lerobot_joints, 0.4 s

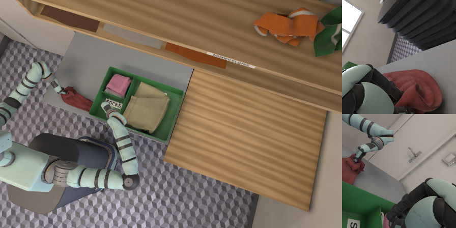R joints 25 87 -9 122 123 -50 -12, 456 -245 973, 17 26 -95, 52 79 31, 0, tips 10 36 102, 18 41 105, 3 42 105. L joints 48 29 -18 87 132 -133 -40, 479 123 816, 9 -16 -98, 65 76 -6, 3, tips 13 -26 105, 18 -40 105, 4 -42 106. Torso joints 190. Base. Camera 322 -680 2073, 19 7 -98, 34 -94 0
{"right_j1.pos": 25.2, "right_j2.pos": 87.1, "right_j3.pos": -8.7, "right_j4.pos": 121.9, "right_j5.pos": 123.4, "right_j6.pos": -50.2, "right_j7.pos": -11.8, "right_grip.pos": 0, "right_thumb_x.pos": 9.8, "right_thumb_y.pos": 35.9, "right_thumb_z.pos": 102.2, "right_index_x.pos": 18.0, "right_index_y.pos": 41.1, "right_index_z.pos": 105.0, "right_middle_x.pos": 3.1, "right_middle_y.pos": 42.0, "right_middle_z.pos": 105.4, "left_j1.pos": 47.9, "left_j2.pos": 28.5, "left_j3.pos": -18.3, "left_j4.pos": 87.1, "left_j5.pos": 131.6, "left_j6.pos": -132.6, "left_j7.pos": -40.4, "left_grip.pos": 3, "left_thumb_x.pos": 12.8, "left_thumb_y.pos": -26.3, "left_thumb_z.pos": 105.3, "left_index_x.pos": 17.8, "left_index_y.pos": -40.3, "left_index_z.pos": 104.9, "left_middle_x.pos": 4.3, "left_middle_y.pos": -42.5, "left_middle_z.pos": 105.6, "t1.pos": 190.2, "forward.pos": 0.0, "left.pos": 0.0, "turn_left.pos": 0.0}

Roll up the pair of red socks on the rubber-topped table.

{"right_j1.pos": 25.2, "right_j2.pos": 87.1, "right_j3.pos": -8.8, "right_j4.pos": 121.9, "right_j5.pos": 123.3, "right_j6.pos": -50.2, "right_j7.pos": -11.8, "right_grip.pos": 0, "right_thumb_x.pos": 9.9, "right_thumb_y.pos": 37.0, "right_thumb_z.pos": 101.4, "right_index_x.pos": 17.7, "right_index_y.pos": 39.3, "right_index_z.pos": 105.3, "right_middle_x.pos": 2.8, "right_middle_y.pos": 40.0, "right_middle_z.pos": 104.5, "left_j1.pos": 48.4, "left_j2.pos": 29.9, "left_j3.pos": -21.3, "left_j4.pos": 96.0, "left_j5.pos": 122.6, "left_j6.pos": -130.7, "left_j7.pos": -32.6, "left_grip.pos": 0, "left_thumb_x.pos": 16.9, "left_thumb_y.pos": -61.3, "left_thumb_z.pos": 88.6, "left_index_x.pos": 14.7, "left_index_y.pos": -20.1, "left_index_z.pos": 93.6, "left_middle_x.pos": 4.1, "left_middle_y.pos": -30.7, "left_middle_z.pos": 99.3, "t1.pos": 190.2, "forward.pos": -0.1, "left.pos": -0.1, "turn_left.pos": 0.0}
